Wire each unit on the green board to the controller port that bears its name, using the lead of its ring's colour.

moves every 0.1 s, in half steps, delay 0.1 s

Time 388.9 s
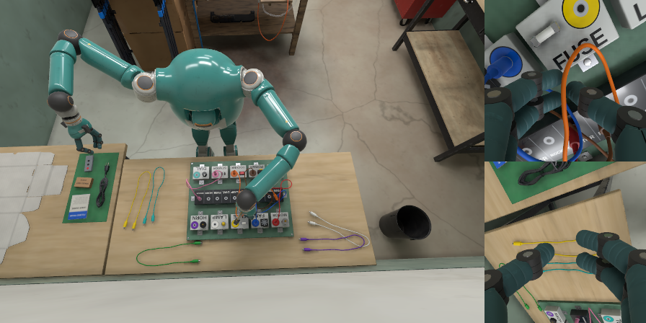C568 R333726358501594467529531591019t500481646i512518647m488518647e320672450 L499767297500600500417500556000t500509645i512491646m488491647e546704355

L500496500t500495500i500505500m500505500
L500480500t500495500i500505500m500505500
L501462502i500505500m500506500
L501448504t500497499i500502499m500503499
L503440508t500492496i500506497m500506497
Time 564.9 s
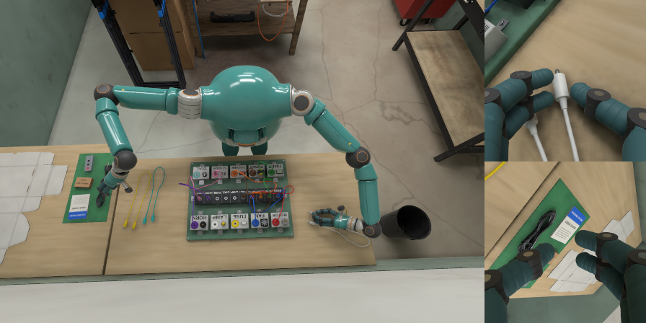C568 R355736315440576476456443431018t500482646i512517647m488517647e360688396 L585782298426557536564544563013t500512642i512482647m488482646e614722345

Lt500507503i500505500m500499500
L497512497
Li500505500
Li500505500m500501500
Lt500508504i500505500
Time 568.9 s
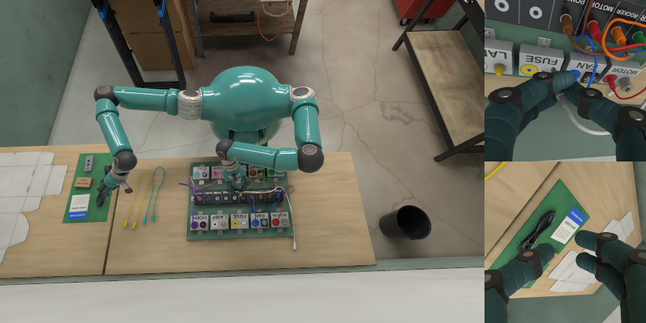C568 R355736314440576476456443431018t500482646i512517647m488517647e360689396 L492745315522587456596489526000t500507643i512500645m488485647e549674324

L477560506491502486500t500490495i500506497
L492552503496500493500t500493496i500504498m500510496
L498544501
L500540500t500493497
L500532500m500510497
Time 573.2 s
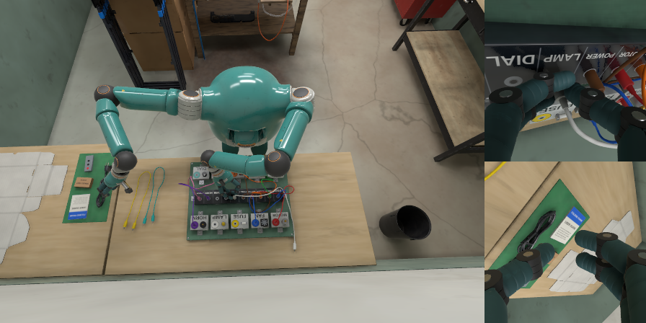C568 R355736314440576476456443431018t500482646i512517647m488517647e360689396 L484769318540580456591467524000t500508642i512500644m488483647e525691326

Lt500508503i500484502
Lt500507503i500486502m500501500
Lt500505502i500492502m500503500
Li500496501
hold
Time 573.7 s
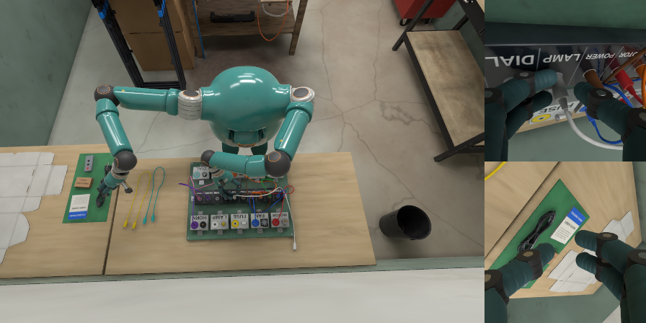C568 R355736314440576476456443431018t500482646i512517647m488517647e360689396 L484770318540580456591467524018t500517645i512484646m488481647e525691326

hold
L497480503e497480505
L496456506e499462509
L492432509e496432518
L491414511e499424521
L496394512e506408530
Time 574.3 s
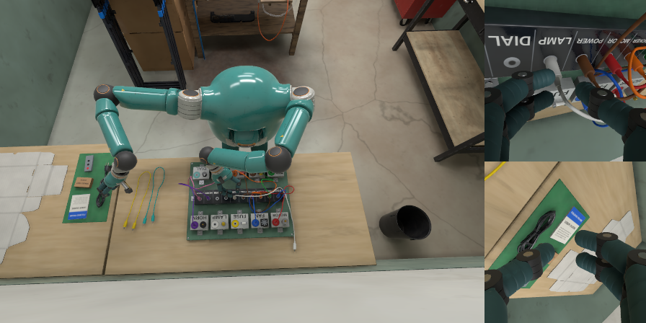C568 R355736314440576476456443431018t500482646i512517647m488517647e360688396 L483761319540580456591467524019t500518645i512483646m488482647e525682328

L506382513500498500500e517404532
Re500500500 L532390508498492501500e540414527
L563404498499486503500e561416526
L594436490499482503500e588438513
L611452485497480503500e604458504
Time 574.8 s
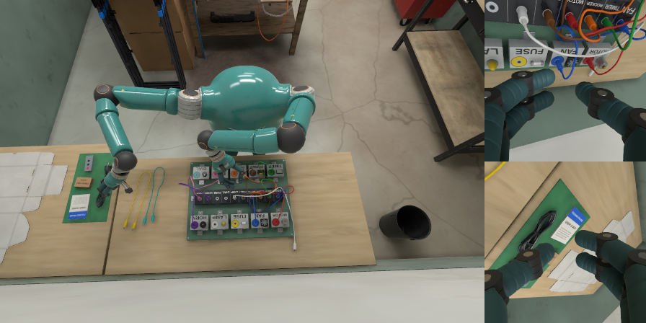C568 R355737314440577476455444430018t500482646i512517647m488517647e360689396 L490732321542580458590468529019t500518645i512483646m488482647e534658335

L621476483497476503500e613480497
L624486480494474502500e613486503
L624494480496474501500e612496507
L625494482494474502500e613500516
L625496482494474502500e611506523
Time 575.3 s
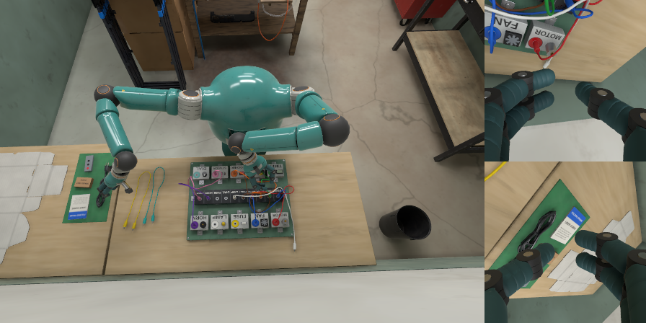C568 R355736314440577476456443431018t500482646i512517647m488517647e360689396 L523724317548580464583473549019t500518645i512483646m488482647e565651337

L626498480494474502500e609512529
L624500480494472500500e606516535
L624504480494472500500e600520541
L624506480492474501500e595526547
L622508481492476501500e588532549
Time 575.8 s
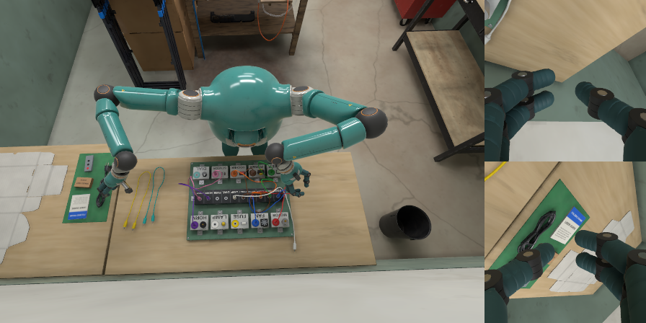C568 R355736314440577476456443431018t500482646i512517647m488517647e360689396 L558724312554579473568478570019t500518645i512483646m488482647e595655346

L623514483493476498500e580534550
L620520481493478498500e571536550
L606528482494482500500e559536544
L590534485496486499500e545534534
L570530489495490497500e530524526
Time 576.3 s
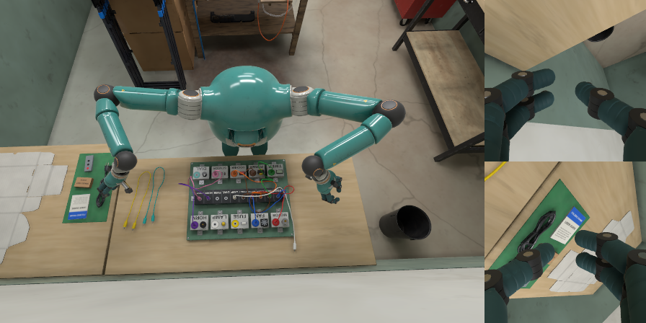C568 R355736314440577476456443431018t500482646i512517647m488517647e360689396 L591729308560578480551483584019t500518645i512483646m488482647e616664360

L554526493496492499500
L544522492497494499500
L535518493497496499500
L520510498
L506504500500498500500
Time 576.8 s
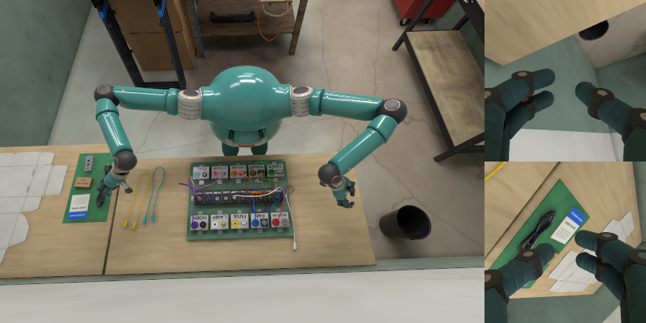C568 R355736314440576476456443431018t500482646i512517647m488517647e360689396 L606736306562577482544485588019t500518645i512483646m488482647e622670365

hold
hold
hold
B499502500
B498507500
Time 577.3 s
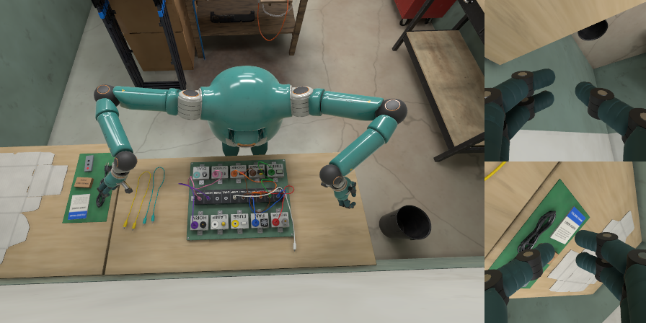C568 R355736314440576476456443431018t500482646i512517647m488517647e360689396 L607736306562577483543485589019t500518645i512483646m488482647e622670366

B498513500
B497519500
B495523500
B494527500
B494530500
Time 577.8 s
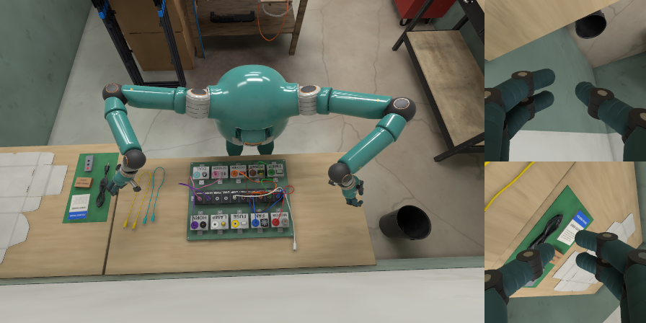C568 R365736316440577476456443431018t500482646i512517647m488517647e368689398 L617736308562577483543485589019t500518645i512483646m488482647e630670368

B494533500
B493535500
B493535501
B493535501
B493534500
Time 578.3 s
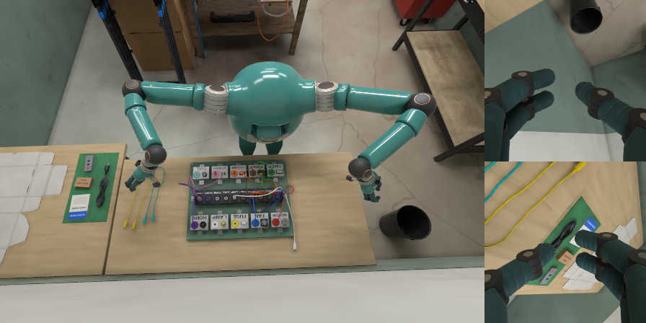C568 R383736321440576476456443431018t500482646i512517647m488517647e386689402 L635736313562577483543485589019t500518645i512483646m488482647e648670372

B493533500
B494531500
B495528500
B495524500
B496519500
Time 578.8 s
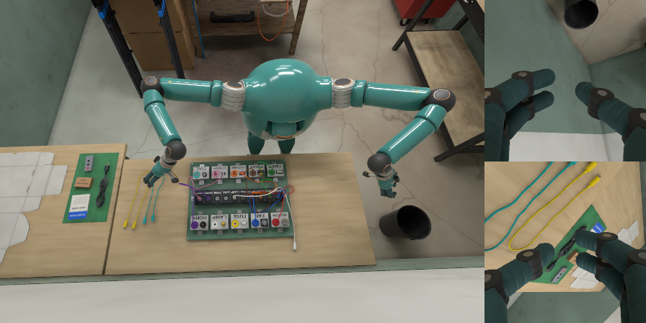C568 R401736325440576476456443431018t500482646i512517647m488517647e403689407 L653736317562577483543485589019t500518645i512483646m488482647e666670376

B497514500
B498509500
hold
hold
hold
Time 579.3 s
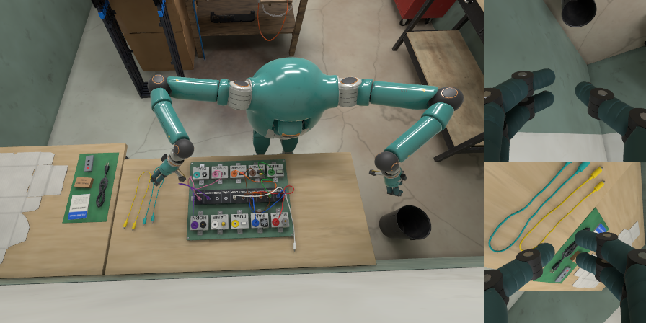C568 R406736326440576476456443431018t500482646i512517647m488517647e410689408 L658736318562577483543485589019t500518645i512483646m488482647e673670378

R506482498t500499500i500502500m500501500
R521462493497500499500
R547458482493500498500
R572462470490502495500
R599468461487502494500
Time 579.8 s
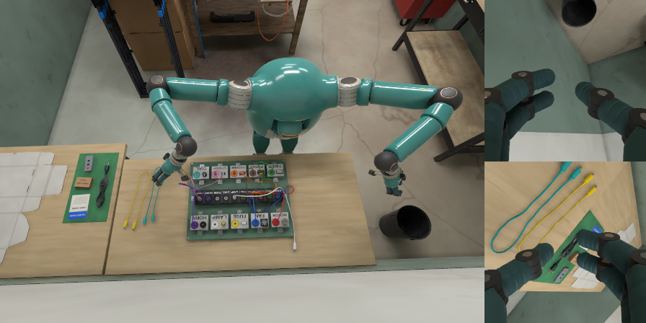C568 R413729324441576473455441433020t500481646i512519647m488518647e410687406 L658736318562576483543485589019t500518645i512483646m488482647e673670378

R612474457485502492500
R620482454482502491500
R618488455482502489500e541444415
R621492452481502487500
R619494452481502487500
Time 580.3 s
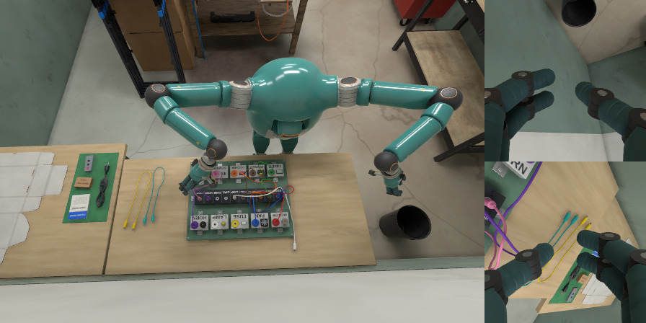C568 R444723311447576462448436444021t500481646i512519647m488518647e418673384 L658736318562576483543485589019t500518645i512483646m488482647e673670378

R618500455480502485500
R620500454478502484500e569464422
R622500454478502484500e576466424
R622500454480502483500e581476427
R620502454480502483500e581484433
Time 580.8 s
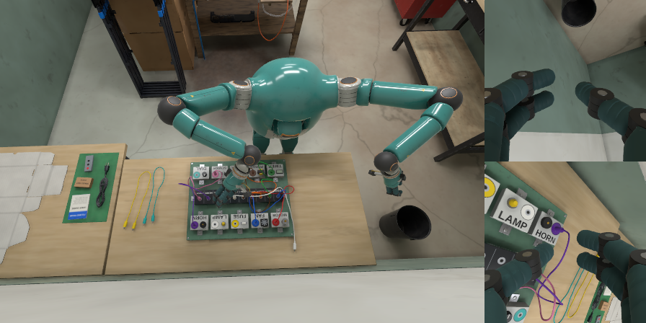C568 R478722298456574449438433458021t500481646i512519647m488518647e436662361 L658736318562576483543485589019t500518645i512483646m488482647e673670378

R618506455480502483500e583490439
R619506452479500482500e586498442
R617510453479500482500e587508446
R618516455481500481500e591516449
R616520456484500482500e591520455
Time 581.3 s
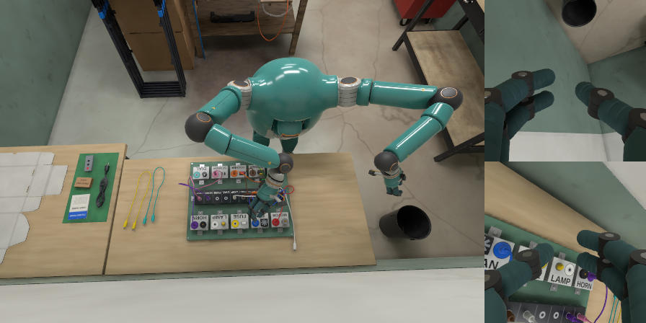C568 R511725285466569436427438471021t500481646i512519647m488518647e461660344 L658736318562577483543485589019t500518645i512483646m488482647e673670378

R616526456482500483500e590526460
R610546457484500482500e590540460
R603564460484500482500
R589582464486500484500
R578592468486498484500
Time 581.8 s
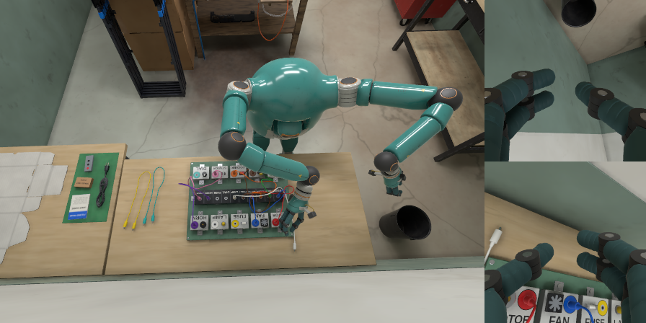C568 R542737273476564427417447481021t500481646i512519647m488518647e487670333 L658736318562577483543485589019t500518645i512483646m488482647e673670378

R565600472487498485500e541610472
R546598474490498489500e519630475
R526590477492498490500e504624486
R509574482494500494500e494598496
R500556487e494572500
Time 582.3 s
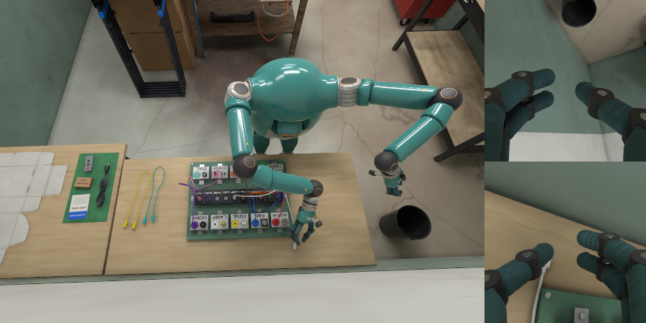C568 R556760267483560422412455485021t500481646i512519647m488518647e497700326 L658736318562577483543485589019t500518645i512483646m488482647e673670378

R497552492497498499500e492562503
R497540491e493550504
R498524494e497530503
R499510498
R500500500500500500500
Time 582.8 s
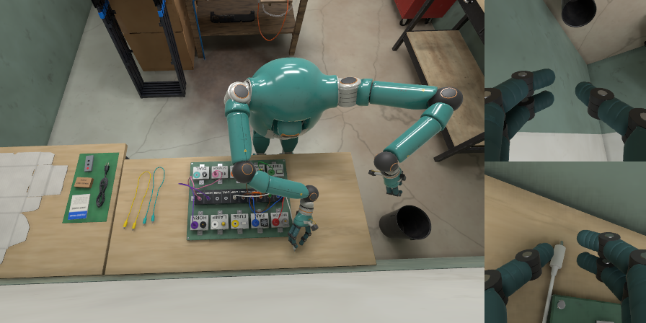C568 R556772264484558420411456485021t500481646i512519647m488518647e496715327 L658736318562577483543485589019t500518645i512483646m488482647e673670378

hold
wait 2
R497518499500502500500e499522503
R495536497e498544507
R496540499e497552509
R497530499e497546511
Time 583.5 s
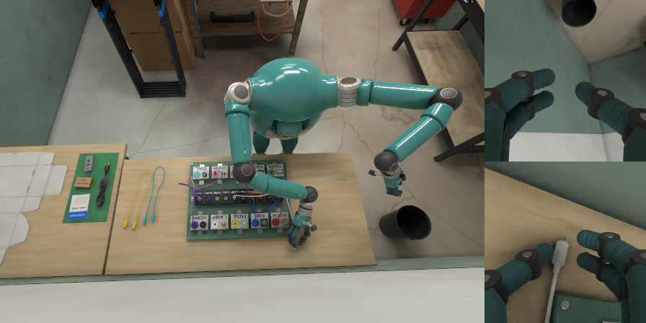C568 R555776264484558421411456486021t500481646i512519647m488518647e496720328 L658736318562577483543485589019t500518645i512483646m488482647e673670378

R500528500e501538510
R500524500e503528508
R496524501t500502501i500495500m500495500
R492520501503502501500t500501502i500494500m500494500
Ri500494500
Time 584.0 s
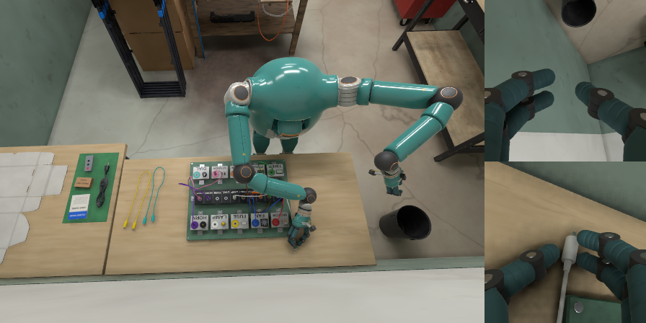C568 R556780264485557419411457486014t500487643i512518647m488518647e496728330 L658736318562577483543485589019t500518645i512483646m488482647e673670378

Rt500495503i500494500m500499500
Ri500494499m500499499
Rt500494502i500494499
Ri500494500
Ri500495500
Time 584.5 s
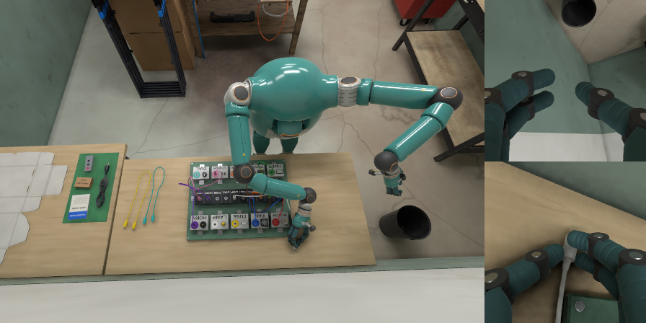C568 R556781264484557420411457487005t500490643i512509647m488516647e496728330 L658736318562577483543485589019t500518645i512483646m488482647e673670378

Rt500503500i500496498m500493498
Rt500511495i500490494m500486494
R492512501t500518492i500486492m500481492
R494490500t500515493i500489494m500480492e494502500
R494468500m500480492e487502500
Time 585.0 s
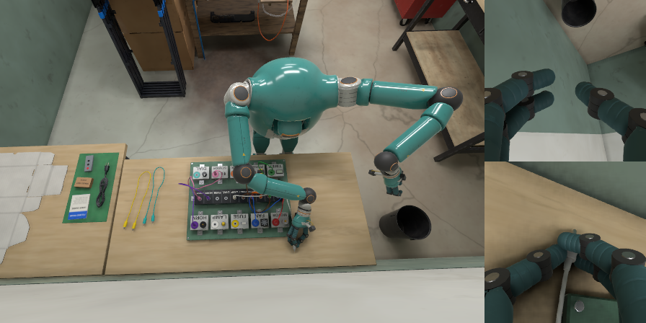C568 R555781264484557420411457487000t500493642i512501643m488515647e496728330 L658736318562577483543485589019t500518645i512483646m488482647e673670378

R497450499t500512494i500493496m500481492
R500450500t500507498i500497499m500485495
R500470500t500503499i500499500m500488496
R500492500
Ri500499499
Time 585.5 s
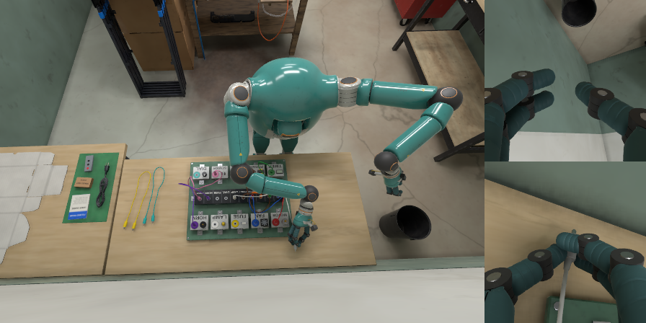C568 R555771264483558420411456487000t500493643i512501644m488515647e493726329 L658736318562577483543485589019t500518645i512483646m488482647e673670378

Rt500506498i500498499
hold
hold
hold
hold
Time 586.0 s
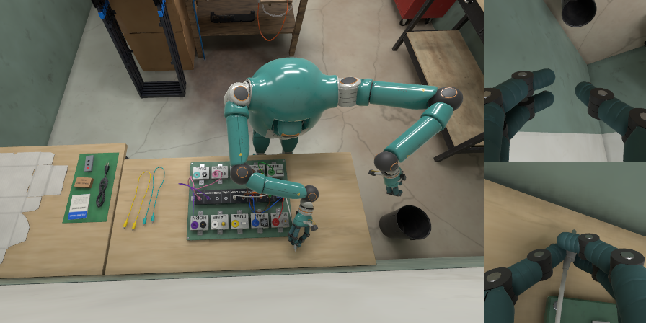C568 R555771264483558420411456487000t500492644i512501644m488515647e493726329 L658736318562577483543485589019t500518645i512483646m488482647e673670378

hold
R501482510
R501458521501498502500
R498430532504492507500e482458489
R497410541507486515500e477440489
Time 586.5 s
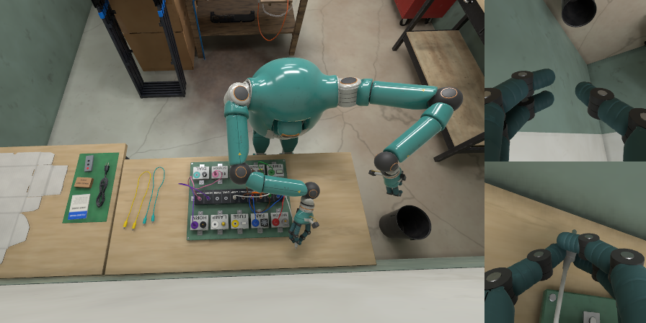C568 R555765267484558420412455485000t500492644i512501644m488515647e492724329 L658736318562577483543485589019t500518645i512483646m488482647e673670378

R492392547511474526500t500508497i500497499m500487495e473422488
R489382550514462537500t500510495i500495497m500485494e466408492
R482378548516454543500t500512494i500493496m500484493e461402498
R479376545517450545500t500514493i500492496m500482492e458400507
R473380540516448547500t500515492i500491495m500480491e454404515
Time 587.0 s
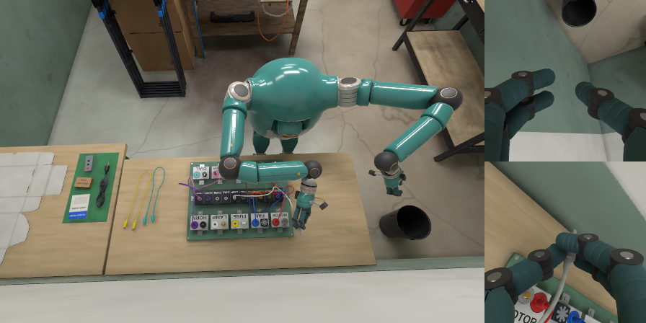C568 R552737279490562423434438458000t500493643i512500644m488515647e484702326 L658736318562577483543485589019t500518645i512483646m488482647e673670378

R470382537513446546500t500517490i500490494m500478490e454408521
R469394533513444546500t500517491e449422525
R466394532511442545500i500490495e451426531
R461398530510444543500
R454402526508442544500t500514493i500492496m500479491
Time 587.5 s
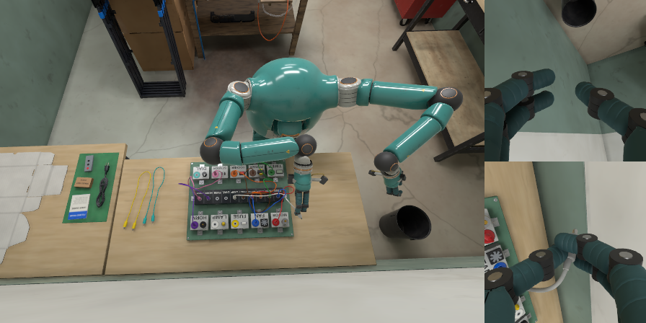C568 R543703290502570429502429430000t500494643i512499643m488514647e470678332 L658736318562577483543485589019t500518645i512483646m488482647e673670378

R443414519506440542500t500513494i500493497m500480492
R430428512505440540500t500514493i500492496m500480491
R415448503503438541500t500516491i500490495m500478490
R403470494500438540500
R396492486500438538500t500517491m500477490
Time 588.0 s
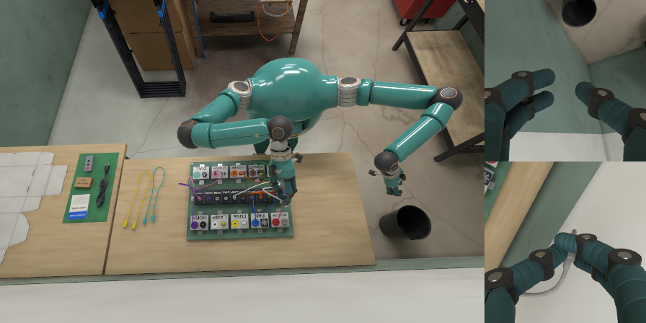C568 R524684294513576436565445448000t500494643i512499644m488514648e453670343 L658736318562577483543485589019t500518645i512483646m488482647e673670378

R397508481497438537500e423522553
R399524481495436537500
R401536482495434535500
R408552482494434533500
R412566483492434532500
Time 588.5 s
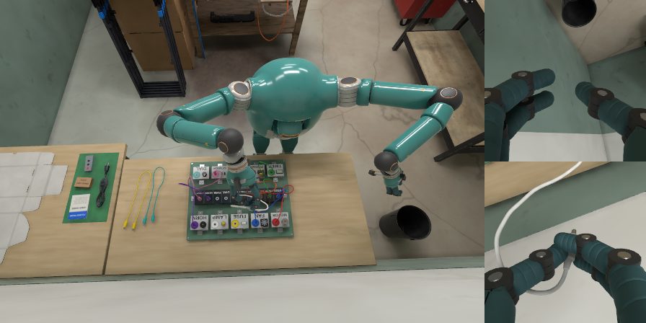C568 R497689289524580444596472500000t500494643i512499644m488514648e431677358 L658736318562577483543485589019t500518645i512483646m488482647e673670378

R420580486490434533500
R425590489487434532500
R431600489486432528500
R434608490488432527500e476516542
R436616492485434526500
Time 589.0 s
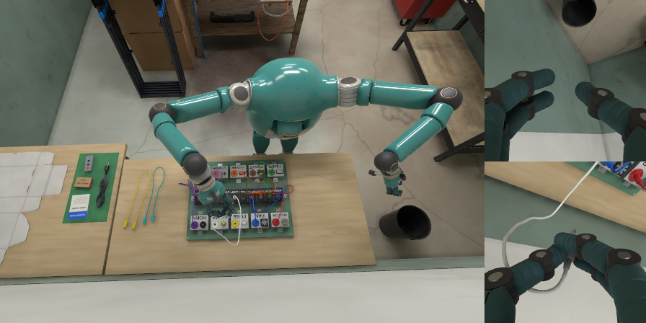C568 R476714286534582454580501559000t500494643i512499644m488514648e419686372 L658736318562577483543485589019t500518645i512483646m488482647e673670378

R439618493484438522500
R446620495485442520500
R454614494485450518500
R469598495489468512500
R480578498496484506500t500514493i500492495m500478490
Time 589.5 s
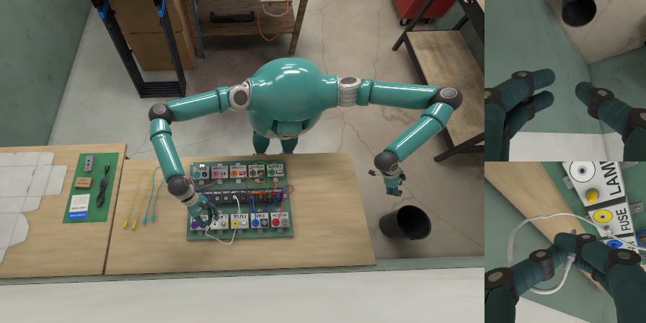C568 R462745284541583462539522590000t500494643i512499644m488514648e415693377 L658736318562577483543485589019t500518645i512483646m488482647e673670378

R492560501499492503500t500508497i500496498m500483493
R498550501t500505498i500499499m500486494
R500544500
R500540500i500498499
R500522500m500487495
